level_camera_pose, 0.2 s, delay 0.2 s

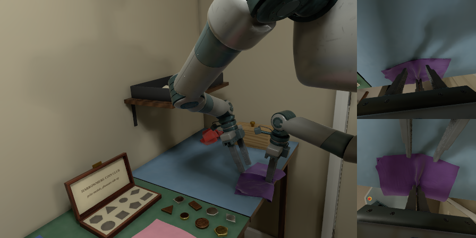R 328 573 938, -14 98 11, 59 0 81, 4. L 243 541 1002, 30 93 -22, 59 0 81, 63. Base. Camera 589, -2 30 95, 100 8 0
R582643485486598511559500581004 L561635500530593478559500581063 B500500500

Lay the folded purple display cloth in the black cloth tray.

R582644484486598511559500581000 L561638500
